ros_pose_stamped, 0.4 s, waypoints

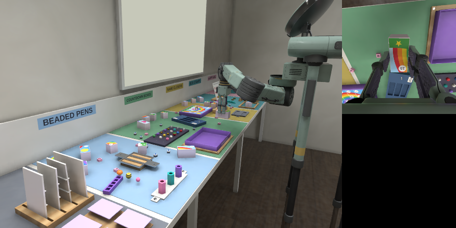R 527 42 124, 0 -1 -100, 8 100 -1, 38. Base. Camera 147 1387 460, 47 -85 -26, -87 -48 1
pose: {position: {x: 0.5271, y: 0.0415, z: 0.1243}, orientation: {x: 0.041, y: 0.999, z: -0.004, w: 0.001}}
gripper: {position: 0.0383}
base: {forward: 0.0000, left: 0.0000, turn_left: 0.000}

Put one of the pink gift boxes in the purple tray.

pose: {position: {x: 0.4848, y: 0.1829, z: 0.1119}, orientation: {x: -0.001, y: 1.000, z: 0.000, w: -0.002}}
gripper: {position: 0.0350}
base: {forward: 0.0001, left: 0.0000, turn_left: 0.000}
